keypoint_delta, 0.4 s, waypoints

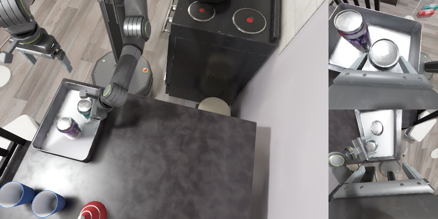R -334 576 397, 0 100 0, -97 0 23, 110. L -274 823 346, -64 77 4, 6 0 100, 92. Camera 891, 4 92 40, 100 -4 0

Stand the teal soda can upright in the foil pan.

R500500500501500500501500500 L548440497
